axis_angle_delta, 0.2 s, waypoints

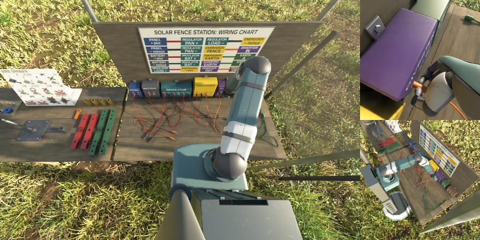R 642 -157 66, 43 49 -76, 2 -84 -54, 1, tips 17 35 106, 18 56 109, 6 46 62. Base. Head 0 64. Camera -1 173 896, 44 0 -90, 0 -100 0

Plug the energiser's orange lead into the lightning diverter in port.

position: -0.1 0.0 0.1; rotation: -0.43 -0.82 -0.38 0.3; gripper: 0.1; thumb: 0.0 -0.1 0.0; index: 0.0 0.1 0.0; middle: 0.0 0.0 -0.1
base: 0.0 0.0 0.0
